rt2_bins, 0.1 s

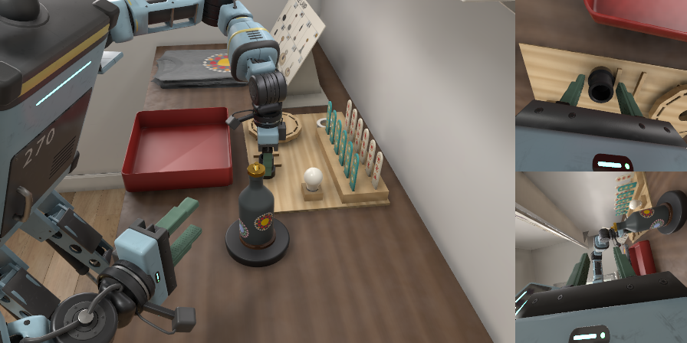R 440 -177 255, 28 96 -1, 0 -1 -100, 44. L 471 266 43, 0 -1 -100, -24 97 -1, 58. Base. Camera 633 -608 695, -16 78 -61, 98 20 -1

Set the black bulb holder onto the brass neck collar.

0 128 128 128 128 128 128 153 128 128 128 128 128 128 184 128 128 128
